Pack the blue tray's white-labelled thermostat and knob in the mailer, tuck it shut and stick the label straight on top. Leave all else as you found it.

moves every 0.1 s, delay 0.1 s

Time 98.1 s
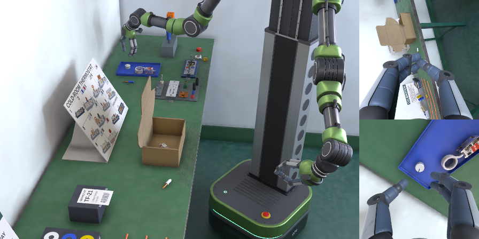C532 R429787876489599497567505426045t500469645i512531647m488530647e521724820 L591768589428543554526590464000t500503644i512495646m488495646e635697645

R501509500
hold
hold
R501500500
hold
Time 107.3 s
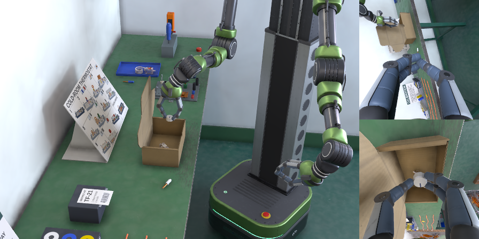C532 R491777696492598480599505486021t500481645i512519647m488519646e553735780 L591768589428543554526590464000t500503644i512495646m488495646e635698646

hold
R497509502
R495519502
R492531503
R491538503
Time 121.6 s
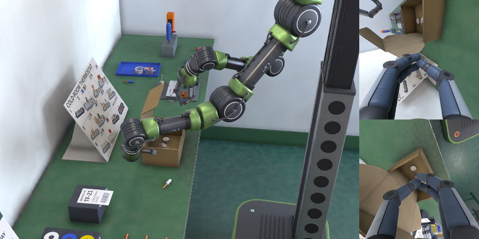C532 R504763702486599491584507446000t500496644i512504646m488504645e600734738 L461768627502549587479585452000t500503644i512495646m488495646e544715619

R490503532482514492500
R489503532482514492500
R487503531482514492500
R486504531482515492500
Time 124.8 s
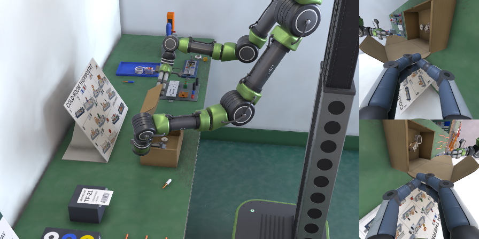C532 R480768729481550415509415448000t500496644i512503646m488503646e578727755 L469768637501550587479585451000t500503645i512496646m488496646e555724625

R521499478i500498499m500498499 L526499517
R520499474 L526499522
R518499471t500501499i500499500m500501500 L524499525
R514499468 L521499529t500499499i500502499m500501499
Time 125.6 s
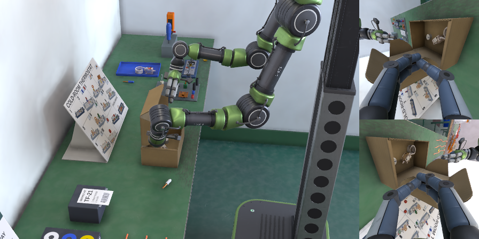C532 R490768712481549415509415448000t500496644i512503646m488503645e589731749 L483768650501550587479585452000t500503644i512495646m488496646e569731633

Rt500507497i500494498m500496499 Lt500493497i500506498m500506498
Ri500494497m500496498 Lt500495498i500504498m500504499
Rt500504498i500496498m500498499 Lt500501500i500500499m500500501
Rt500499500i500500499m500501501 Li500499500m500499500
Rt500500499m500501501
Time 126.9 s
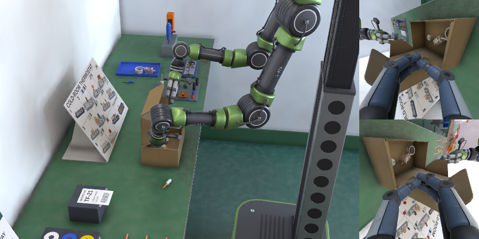C532 R490768711481549415509415449000t500495644i512504646m488503645e589731749 L483768651501549587479585452000t500504644i512495646m488496646e569731633

R501502536497508489500t500484502i500515502m500517503 L491500470500498499500
R495501551496511484500t500475502i500527501m500525502 L479500457500497499500
R486499555495511482500t500469501i500531500m500528501 L470500456500496499500
R476496550496511482500t500477499i500524499m500525499 L460499462500496499500
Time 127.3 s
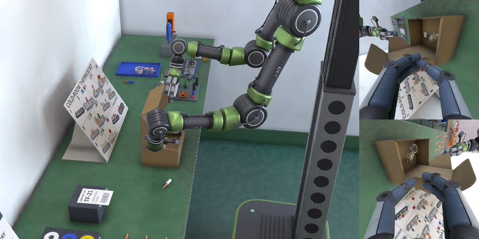C532 R489769722480549415494413451023t500479646i512519648m488519648e587730752 L479768642500549587481586452000t500504644i512495646m488495646e566730630

R469496541496512481500 L456499473500496499500
R466495525496512481500t500495499m500508499 L456499489499496499500
R465494509496512481500 L462500502499496499500
R466493488496512482500 L477504511499496500500
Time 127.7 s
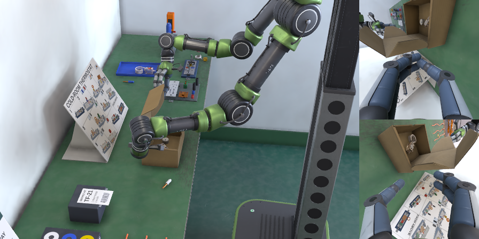C532 R479768735479549415469415458060t500461645i512538647m488538647e572723758 L464769633497549587484586451000t500504644i512495646m488495646e552722623

R468492472496512482500 L494509515499496500500
R476494466496512482500 L508508517500496500500
R485496469496511483500 L515505519500497499500
R494498474497509487500 L517501521500497499500t500499500
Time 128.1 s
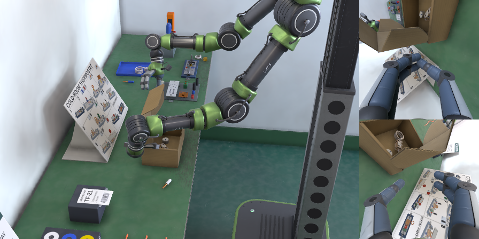C532 R468766727478549416446422468060t500461645i512538647m488538646e558712758 L461771638493549587487586450000t500504644i512495646m488495646e549720624

R499499476498506491500 L517499522
R502499478 L516499522
R505499478 L515499521m500501500
R507499479 L514499518
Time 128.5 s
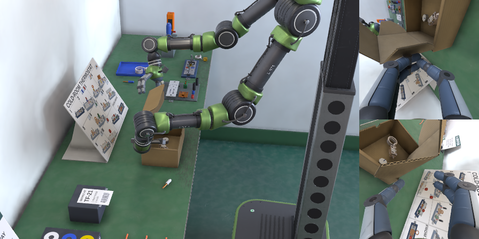C532 R467766718478550416437427473060t500461645i512538647m488538646e554709754 L466771645492550586489586450000t500503645i512495646m488495646e556725628

R508499480 L513499517
R508499482 L512499516
R508499484 L510499515
R507499485 L509499513
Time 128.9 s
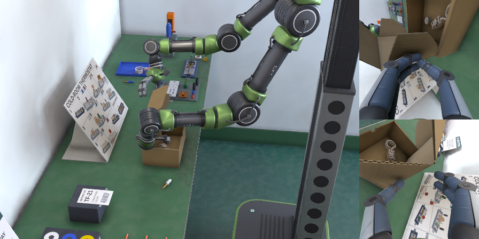C532 R469766712478550417436428473060t500461645i512538647m488538646e556711751 L470771650492550586489586450000t500504645i512496646m488495646e560728631

R506499487500500501500 L507499511
R507500491500500504500 L507500507501500502500t500499499
R510500494501500508500t500501501 L509503504501500504500
R514502496501500514500 L512506503502501507500
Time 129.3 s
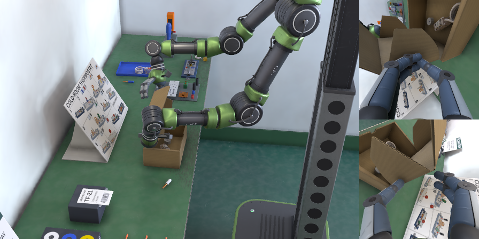C532 R471766709477551417438427472061t500460645i512538647m488538646e559713750 L472771653491549587488586450000t500504645i512497646m488497645e563729632

R518503496501500519500t500501501 L514508502503501509500
R521505496501500522500 L515510502503501511500
R521505496502500523500t500501500 L515510501503500511500
R521506496502501523500 L514511500503500511500
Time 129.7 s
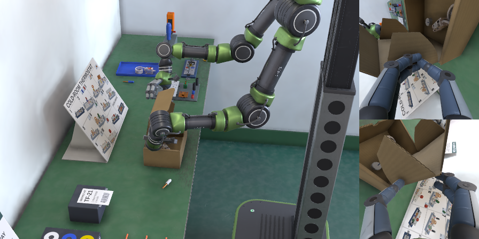C532 R476767708468547418454416470061t500460646i512538647m488538646e571723749 L476774653487546588479586453000t500504644i512496646m488497645e569731633

R520507496502501523500t500501500 L514512500503500511500
R520509497502500523500t500501500 L513513500503501512500t500499499m500499500
R519510497502500523500i500499500 L512514500503501512500
R518511497502500523500i500498500 L510514500503501511500
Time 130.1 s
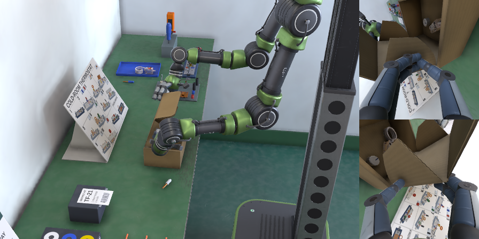C532 R482769707456540419476408468061t500461646i512540647m488538646e587731748 L480778652482541590468584456000t500504644i512496646m488497645e577734634

R516512497502500522500i500497500 L509514500502501510500
R514511498502500518500i500496500 L507512500502501509500t500499500m500499501
R511509499502500514500 L505510500501500507500
R507506499501500509500i500495500 L503507501501500505500
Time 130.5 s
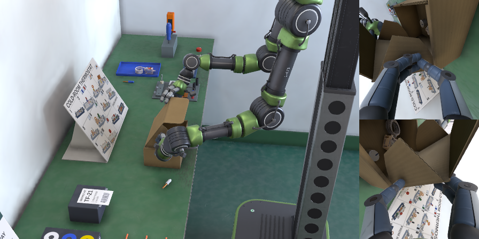C532 R487772706448531420497406465061t500462645i512540647m488538646e601734748 L482782652479536591458581458000t500505644i512496646m488497645e582735635

hold
Ri500495500 L501501501
Rt500499500
hold
Ri500495499
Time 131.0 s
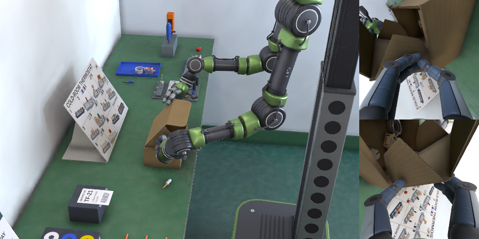C532 R488773706446528421503406465060t500461645i512539647m488538646e604735748 L483783652477535591456580459000t500505644i512496646m488497645e584735635

R501501501502500498500t500490500i500504500m500508500 L500500500
R502502502507499493500t500484500i500511500m500512500 L500500498
R504502503511499488500t500483500i500513500 L499499492498501500500
R504500504513499486500i500512499 L498499485496501502500
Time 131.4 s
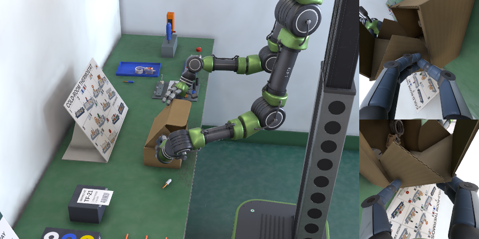C532 R488774706448534422499408461078t500450646i512545647m488546647e604735748 L483783651478535591456580459000t500504644i512496646m488496646e584735635

R505499504514499485500t500499500i500508499 L500490481493502503500
R505497504514499485500t500504500 L506475481492502503500
R505495504515499484500i500501500 L512457483491502503500
R505494503515500484500i500499500 L517444485490503504500
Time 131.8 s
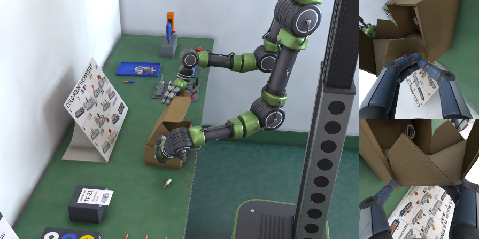C532 R489774708456554428484417447089t500446646i512555646m488550646e598734747 L483779646478541589453575454000t500504644i512496646m488496646e583735634

R504492503515500484500i500498500 L521438491489503505500
R503492502514499484500i500497501 L525437502487504506500
R503492501512499487500i500496501 L528443518485505506500
Ri500495501 L529455536484505507500
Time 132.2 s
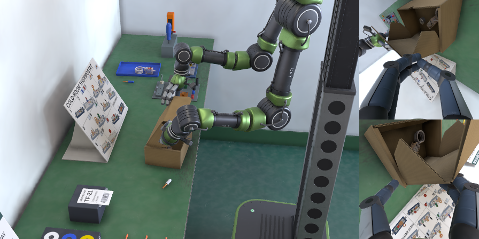C532 R491772709468572438470431434087t500448646i512554646m488550646e590731745 L489760643479551583447566446000t500504644i512496646m488496646e589736636

R502498500503500496500 L527470551485505507500
Ri500496500 L525485562487504506500
Ri500496500 L522497565488504505500t500498500m500501500
Ri500496500 L518505564490503504500
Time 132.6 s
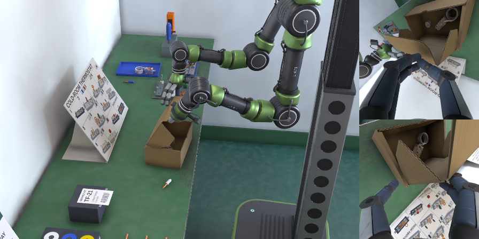C532 R491772709472576442467435431086t500448646i512552647m488550646e585730743 L498750659479564574440551438000t500504644i512496646m488496646e599737640

Ri500496500 L515508557492503504500
L512508548494503503500
L510512534496502503500t500499499
L507520519m500501499
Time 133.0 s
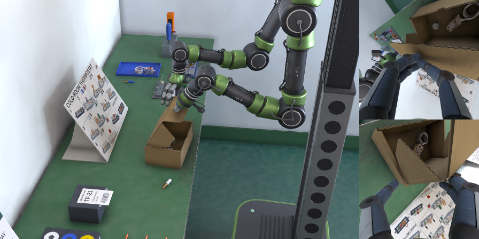C532 R491772709472576442467435431085t500448646i512550646m488550646e585730743 L502753677478570568437543436000t500504645i512495646m488495646e606736640

L506526507499500501500
Ri500498501 L506528501
Ri500500501 L505527500t500497500
Ri500502500 L501528501t500496499i500504499m500503499
